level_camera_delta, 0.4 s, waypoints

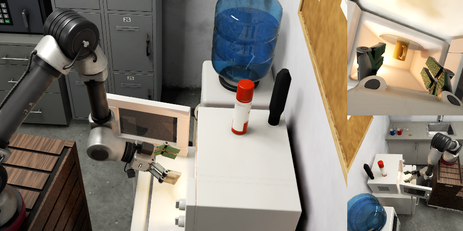R 24 1100 948, 92 38 1, -1 0 100, 94. Camera 1936, 1 68 73, 100 -2 0

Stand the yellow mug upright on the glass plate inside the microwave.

R495500501500500500500
